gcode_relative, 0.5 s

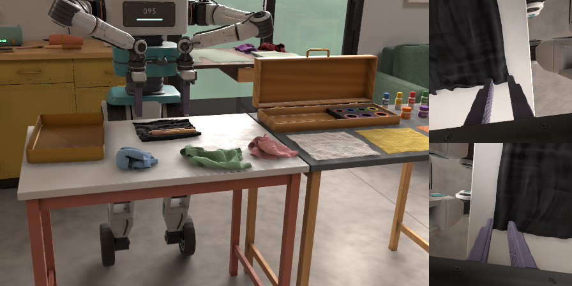R 250 -65 52, 0 0 -100, 100 1 0, 27. L 247 122 52, 0 0 -100, -100 -1 0, 27. Base. Camera 2111 -300 618, -90 27 -35, 27 96 3

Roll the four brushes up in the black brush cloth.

T1 G91 G1 X1.9 Y-0.8 Z-19.3
T2 G91 G1 X0.6 Y-5.9 Z-19.9
